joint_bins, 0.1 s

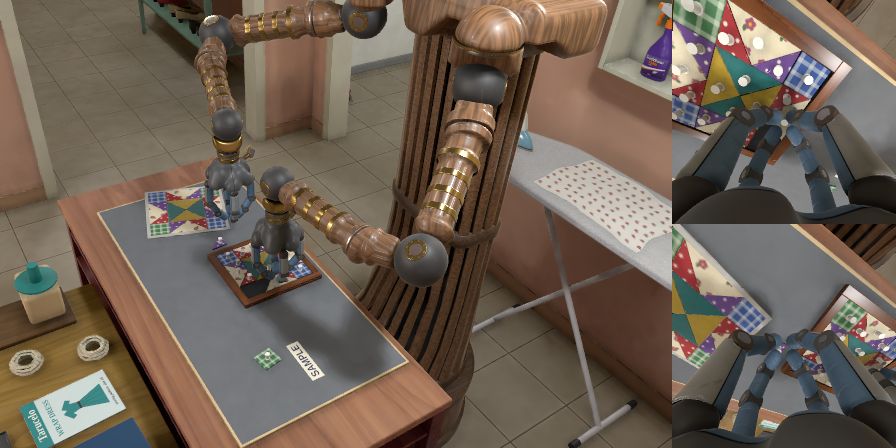R joints 48 77 -108 120 69 -81 -2, 542 -156 972, 0 0 -100, 21 98 0, 17, tips 0 -18 179, 18 0 178, 0 18 179, -19 0 179. L joints 44 62 -105 118 59 -91 65, 518 84 930, -1 0 -100, -98 21 1, 16, tips 0 18 179, 17 0 179, 0 -18 179, -18 1 178. Torso joints 469. Base. Camera 1103 1229 2078, -44 -66 -61, -86 51 6

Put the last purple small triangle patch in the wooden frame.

128 128 129 127 128 128 130 22 128 128 128 128 128 128 128 128 128 128 128 128 128 131 130 130 132 127 128 22 128 129 128 128 128 128 128 128 128 128 128 128 128 128 128 128
